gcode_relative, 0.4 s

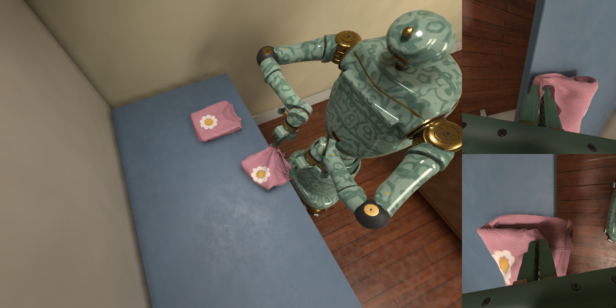R 439 -74 90, 35 0 -94, -92 -17 -34, 4. L 434 74 37, 56 1 -83, 83 0 56, 5. Base. Camera 810 319 971, -16 -43 -89, -92 38 -2

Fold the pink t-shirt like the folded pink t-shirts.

T1 G91 G1 X-11.3 Y-11.1 Z-32.9 A3.4 B-5.4 C-6.7 S6.2
T2 G91 G1 X0.0 Y0.0 Z0.0 A0.0 B0.0 C0.0 S0.0
